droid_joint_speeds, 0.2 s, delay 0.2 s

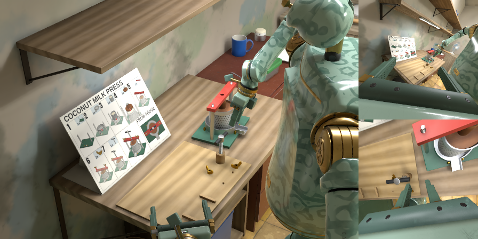R joints 60 107 -108 131 57 -42 -98, 214 -454 153, 28 1 -96, -43 -89 -13, 37. L joints 3 51 -3 107 -69 79 -98, 380 225 343, 16 -98 -7, -99 -16 5, 110. Torso joints 506. Base. Camera 322 1128 1175, 5 -84 -54, -100 -5 -2

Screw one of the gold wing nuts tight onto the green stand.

[0.00, -0.16, -0.30, -0.05, -0.63, 0.28, -0.27, 0.67, 0.00, 0.00, 0.01, 0.02, 0.00, -0.01, 0.01, 0.00, -0.004, 0.000, 0.000, 0.00]
